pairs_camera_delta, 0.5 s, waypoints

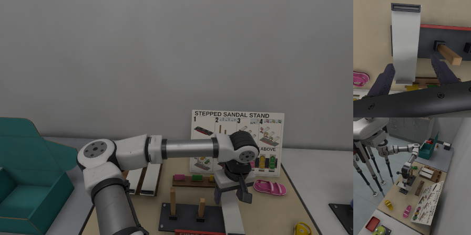R 171 264 557, 0 84 54, -98 12 -19, 69. Base. Camera 674, 0 -83 -56

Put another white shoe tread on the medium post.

position x=-71 y=-45 z=+24 rotation rx=+0.0 ry=-28.4 rz=-18.7 | base forward=+0 left=+0 turn_left=+0.0
